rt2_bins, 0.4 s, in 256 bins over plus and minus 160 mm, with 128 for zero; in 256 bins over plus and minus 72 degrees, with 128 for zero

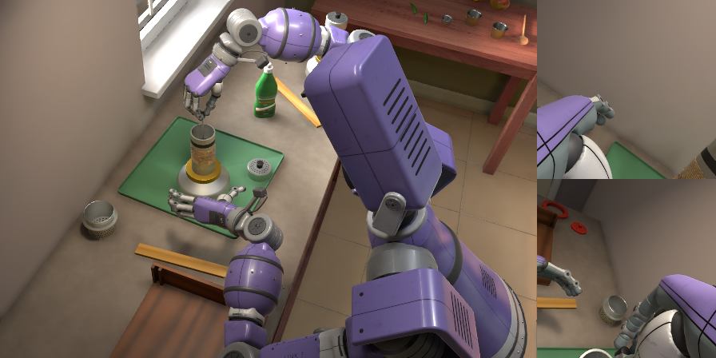R 501 -352 296, 5 -2 -100, 74 67 3, 2, tips 15 38 124, 21 58 125, 4 54 125, -13 51 122. L 471 -231 164, 25 -89 -37, -96 -27 0, 96, tips 15 36 106, 21 -129 107, 4 -131 108, -12 -130 105. Base. Camera 305 607 1166, 2 -67 -75, -99 -11 8

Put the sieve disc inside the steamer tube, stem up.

0 131 127 94 130 131 128 255 128 128 128 128 127 127 128 129 129 128 128 128 128 128 128 128 128 128 0 128 128 128 128 128 128 128 128 128 128 128 128 128 128 128
